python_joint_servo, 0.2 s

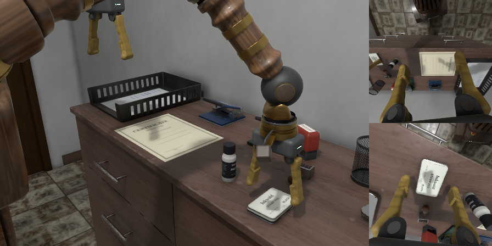R joints 115 9 -31 87 43 -37 -50, 458 -464 50, 0 0 -100, 15 99 0, 86. L joints 116 3 81 83 116 86 -102, 426 -59 290, 0 0 -100, 0 100 0, 100. Torso joints 411. Camera -115 -683 442, 73 56 -38, 59 -80 -3
right.servo_j([2.008, 0.165, -0.542, 1.525, 0.755, -0.649, -0.874])
right.gripper.move(0.086)
left.servo_j([2.023, 0.047, 1.406, 1.454, 2.020, 1.494, -1.788])
left.gripper.move(0.100)
torso.move(0.411)

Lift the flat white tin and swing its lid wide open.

right.servo_j([1.961, 0.175, -0.531, 1.496, 0.778, -0.636, -0.886])
left.servo_j([2.025, 0.047, 1.408, 1.454, 2.022, 1.496, -1.789])
torso.move(0.409)
